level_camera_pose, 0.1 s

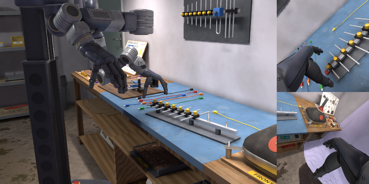R -102 188 822, 0 100 0, 91 0 -42, 96, tips 15 -12 123, 21 106 124, 4 106 125, -13 107 122, -28 104 102. L 71 349 1327, 4 100 2, -93 5 -37, 96, tips 16 13 123, 24 -106 124, 6 -106 125, -10 -40 66, -21 -39 60. Base. Camera 452, -1 24 97, 100 4 0
R475547455500600500591500458096t500500500i500500500m500500500r500500500l500500500 L518587582504600502407505463096t500500500i500500500m500500500r500500500l500500500 B500500500

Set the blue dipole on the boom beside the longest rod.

L518582582504600502407505463093t499489502i500509501m500506500
